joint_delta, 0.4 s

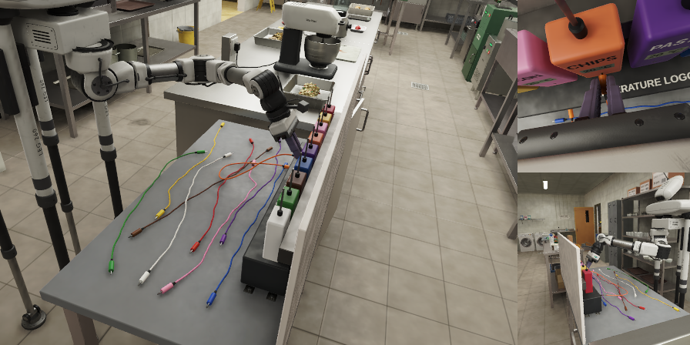R joints -60 87 80 102 113 76 -42, 859 83 168, 55 1 -84, -1 -100 -1, 10. Torso joints 667. Base. Camera 1002 -885 717, -22 81 -55, 95 31 9

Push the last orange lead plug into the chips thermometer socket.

R509500502485505495504490 B500500500
